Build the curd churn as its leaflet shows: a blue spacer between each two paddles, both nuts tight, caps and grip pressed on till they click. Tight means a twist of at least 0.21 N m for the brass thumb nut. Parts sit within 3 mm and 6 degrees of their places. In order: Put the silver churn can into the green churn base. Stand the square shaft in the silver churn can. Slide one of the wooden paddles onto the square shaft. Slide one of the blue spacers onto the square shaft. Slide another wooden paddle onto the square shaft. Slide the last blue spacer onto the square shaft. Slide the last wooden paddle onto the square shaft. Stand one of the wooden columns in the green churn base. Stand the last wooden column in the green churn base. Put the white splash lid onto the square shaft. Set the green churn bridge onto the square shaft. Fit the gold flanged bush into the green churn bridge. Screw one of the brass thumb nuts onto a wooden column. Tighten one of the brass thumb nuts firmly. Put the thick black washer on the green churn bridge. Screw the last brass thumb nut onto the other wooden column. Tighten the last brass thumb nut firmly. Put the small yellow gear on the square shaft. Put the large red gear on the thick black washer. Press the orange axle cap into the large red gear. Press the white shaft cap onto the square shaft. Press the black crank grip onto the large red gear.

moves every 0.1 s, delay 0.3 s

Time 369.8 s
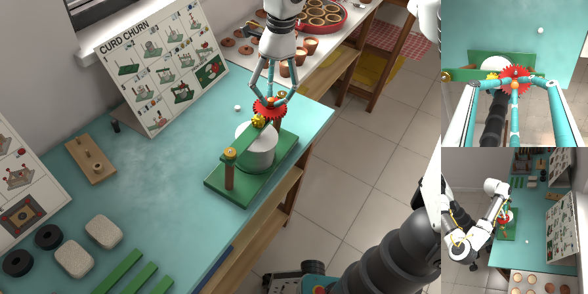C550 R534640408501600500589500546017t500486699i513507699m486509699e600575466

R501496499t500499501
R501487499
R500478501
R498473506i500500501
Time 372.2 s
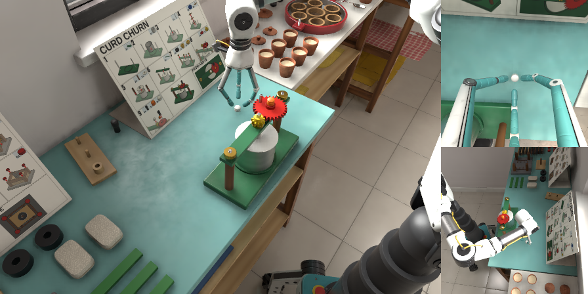C550 R517679450501600500589500546033t500477700i520512700m480511700e601581465

R500499498
R500505499500500501500
R500511499
R500515499
R500514499
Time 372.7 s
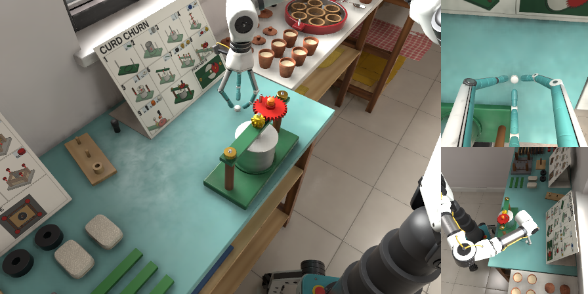C550 R517680450500600500589500546033t500477700i520512700m480511700e601581465

R501510499
R501505499
hold
Rt500503500i497498500m504498500
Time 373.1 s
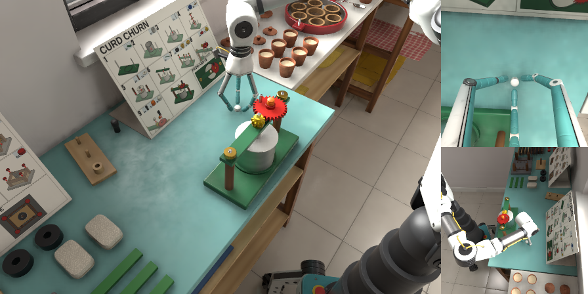C550 R516685450500600500589500546033t500477700i520512700m480511700e600583465

Rt500505500i495497500m505497500
Rt500505500m505497500
Rt500505500i495497500m505497500
Rt500505500i495497500m505497500
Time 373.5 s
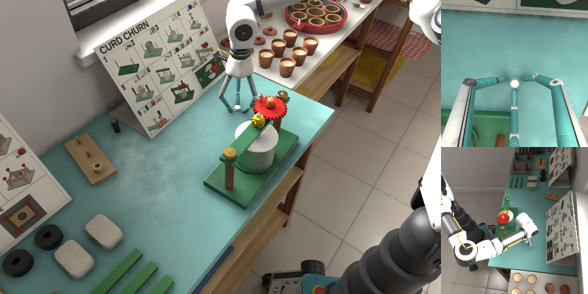C550 R516686450500600500589500546032t500478700i520511700m480511700e600583465

Rt500505500i495497500m505497500
Rt500503499i496498498m504498498
Rt500508497i488493495m512493495
Rt500514494i481489491m519489491
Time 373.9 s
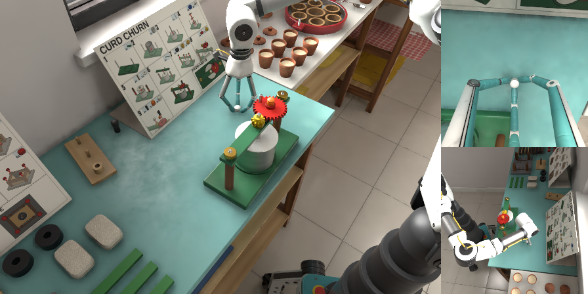C550 R516686450500600500589500546019t500485700i514508700m486508700e600583465

Rt500516494i479488491m522488491
hold
Rt500514495
Rm521488491
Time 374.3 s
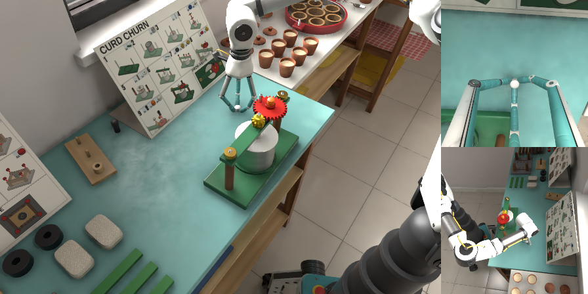C550 R516686450500600500589500546015t500487699i512507699m487507699e600583465

R501496498i480489492
R500486497
R498473493
R493460484
R489452473
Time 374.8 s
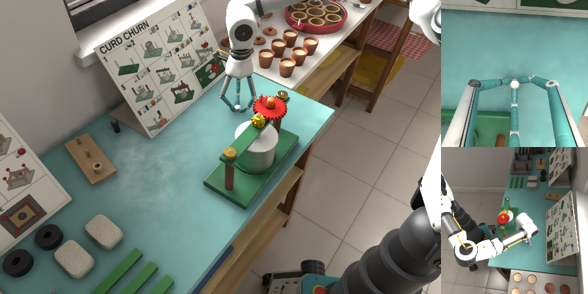C550 R516685450500600500589500546014t500487698i512507699m488507699e600583465

R486447465e488493500
R486446459e484496499
R488446456i479490492m521487491
R492449452
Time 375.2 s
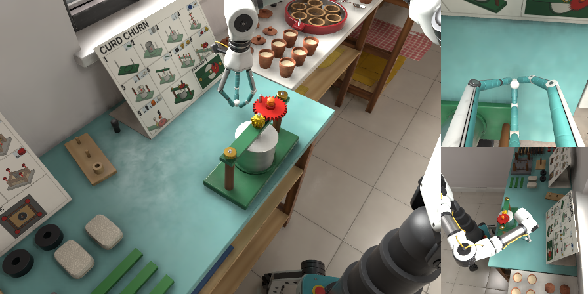C550 R514674445499600500589501546014t500487698i512507699m488507699e599581465

R496450450
R500452448
R506453447
R512455447
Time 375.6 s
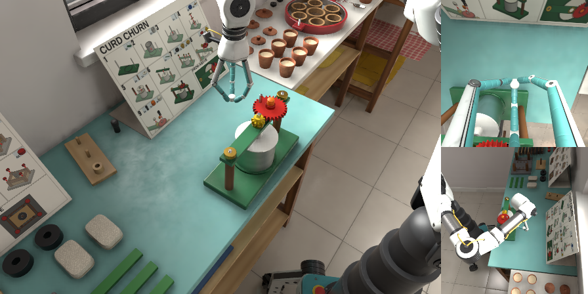C550 R510657432499600500589501546014t500487699i511507699m487507699e592580464

R521458448
R528462449
R536473451i480490492m522489491
R541483455
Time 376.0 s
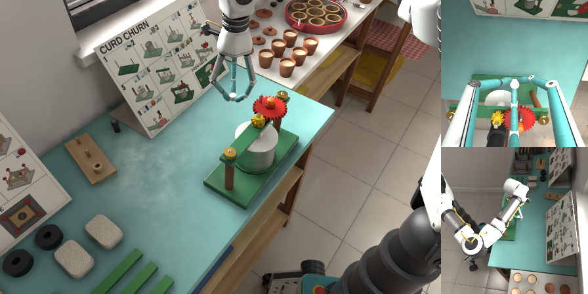C550 R511645417499600500589501546014t500487699i511507699m487507699e587581463

R539493463
R533499471
R522502482
hold
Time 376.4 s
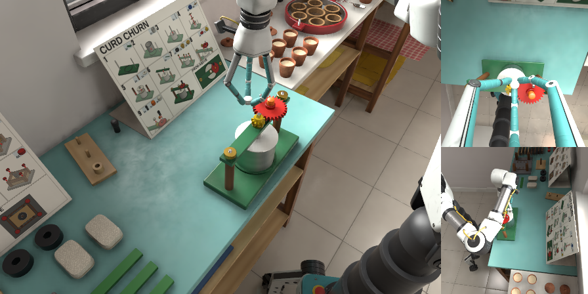C550 R522635400499600500589501546014t500488698i511507699m487507699e583580462

hold
hold
hold
hold
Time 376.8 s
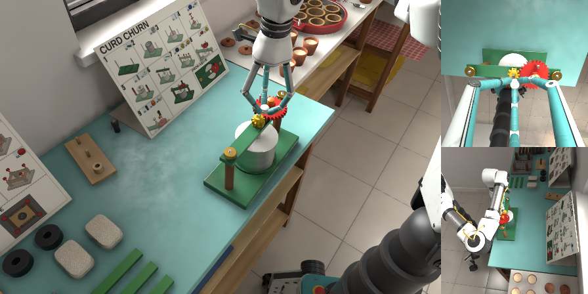C550 R529635395499600500589501546014t500488698i511507699m487507699e583580462

R500499499
R498499499
R496500500
R494500500
R494501501
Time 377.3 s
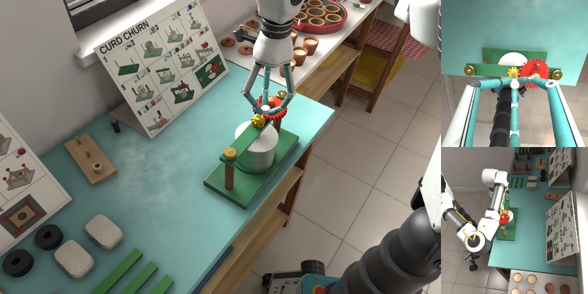C550 R529635395500600500589500546014t500488698i511507699m487507699e583580462

R494501501
R495502501e503496501
R497503500
R498504499
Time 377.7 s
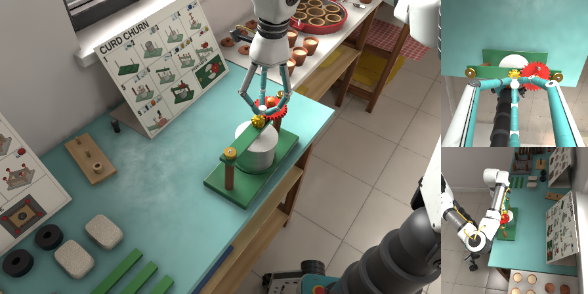C550 R527636395500600500589500546014t500488698i511507699m487507699e582581462

R500505499
R500506499
R501506499
R501505498
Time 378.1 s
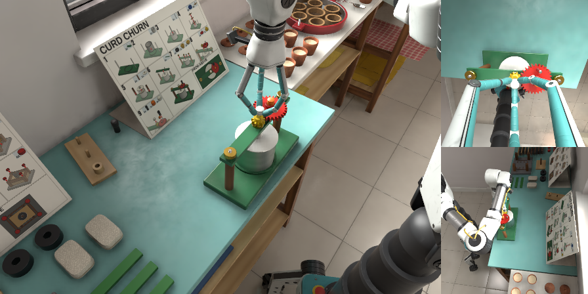C550 R526638396500600500589500546014t500488698i511507699m487507699e582580462

hold
hold
hold
hold
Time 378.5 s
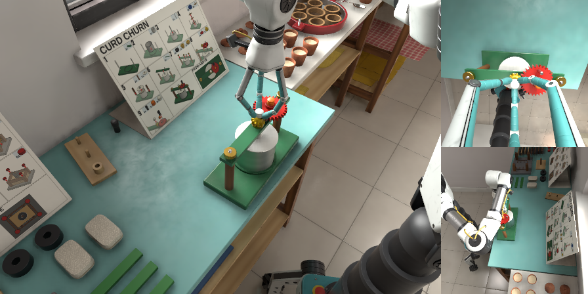C550 R526640396500600500589500546014t500488698i511507699m487507699e582581462

R501500499t499521492i471485486m532482484
R501502499t499523491i468483484m535481482
R501505499t499524490m536480481
R501506499t499523490i467483483
R501508499t499523491i467483484m535480482
R501509499t499522491
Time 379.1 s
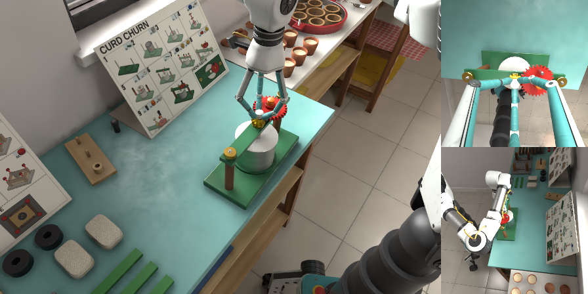C550 R526640396500600500589501546013t500488698i511507699m488507699e583581462

R501510499
R501510499
R500499499500500500500t500524490i468481484m534480483
hold
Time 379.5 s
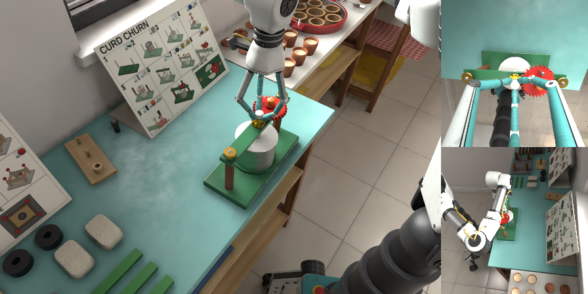C550 R526641396499600500589501546013t500489698i511507698m488508699e583581462

hold
hold
R502500499
hold
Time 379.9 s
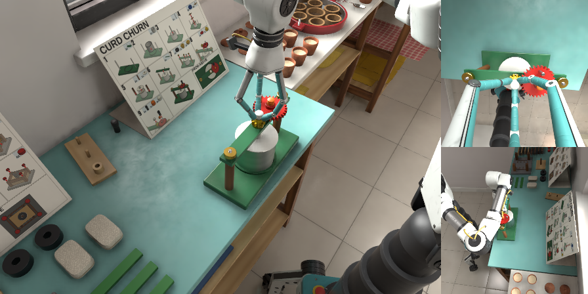C550 R525641396499600499589501546013t500489697i511506698m488508699e583581462

Rt500521492i470484486m530481485
Rt500510497i486493495m514491495
Rt500499500i500500501m500500501
Ri501500500m499501500
Rt500499500i501500500m499501500
Rt500499499i501501499m499501499
Rt500497500i503502500m497501500
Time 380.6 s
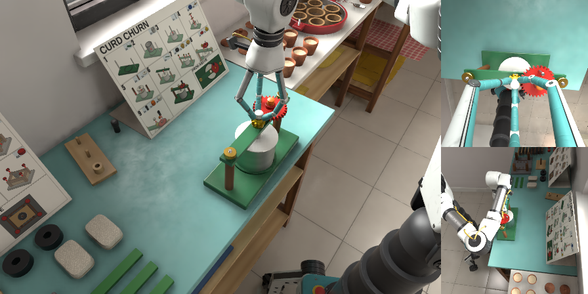C550 R526641396499600499589501546017t500486698i513507699m486509700e583581462

Rt500493501i505503500m495502500
Ri504503500
Rt500496501i503502500m498501500
Rt500498501
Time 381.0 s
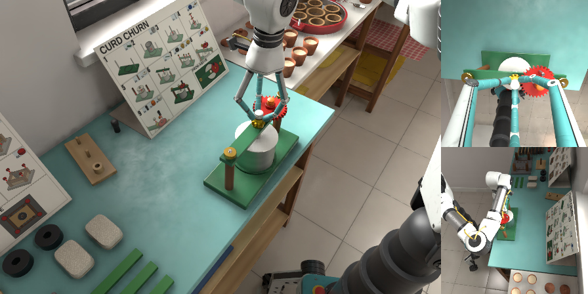C550 R526641396499600499589501546025t500483698i516509699m483510700e583581462

R501492499
R501483499
R501474498
R501470498
R501475498
